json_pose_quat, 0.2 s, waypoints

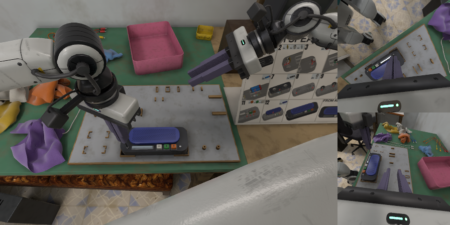R 454 -221 186, 31 71 -63, 93 -38 3, 26. L 375 19 117, 0 0 -100, 71 70 0, 2. Base. Head -21 54. Camera 138 -26 514, 55 -21 -81, -35 -94 0
{"right": {"position": [0.454, -0.221, 0.186], "rotation": [0.227, -0.745, -0.510, -0.366], "gripper": 0.026}, "left": {"position": [0.375, 0.019, 0.117], "rotation": [0.000, 0.384, 0.923, -0.002], "gripper": 0.002}, "base": [0.000, 0.000, 0.000], "head": [-0.360, 0.944]}

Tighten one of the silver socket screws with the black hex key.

{"left": {"position": [0.376, 0.018, 0.117], "rotation": [0.000, 0.431, 0.902, -0.002], "gripper": 0.000}, "head": [-0.361, 0.944]}
